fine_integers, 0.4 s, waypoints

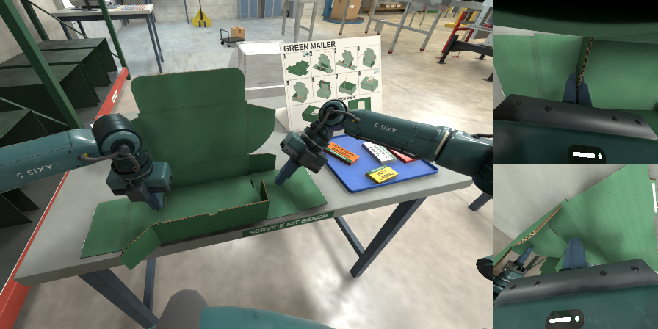R 485 -204 831, -7 60 -80, -36 -76 -54, 0. L 479 111 833, 11 -3 -99, -16 -99 1, 2. Base. Camera 110 -20 1248, 73 -18 -66, -24 -97 0
48523,-20417,83086,-24708,4310,2448,0,47911,11150,83292,31067,-2523,1782,241,0,0,0

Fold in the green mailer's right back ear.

55731,-24115,82829,-22999,6162,2721,0,47797,11160,82500,31025,-2649,1602,308,2,-1,-1
